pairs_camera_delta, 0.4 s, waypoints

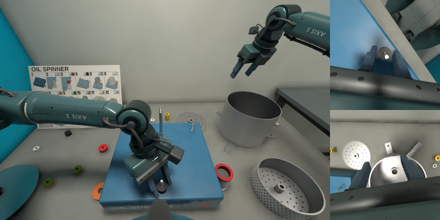R 318 -152 558, -9 54 84, 96 -18 22, 65. L -10 202 358, 25 90 36, -75 42 -52, 35. Base. Head -2 38. Camera 486, 0 -79 -62

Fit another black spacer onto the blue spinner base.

R: position x=+0 y=+0 z=+0 | L: position x=+0 y=-5 z=-4 grip=+3 | base forward=+0 left=+0 turn_left=+0.0 | head pan=+0.1 tilt=+0.0
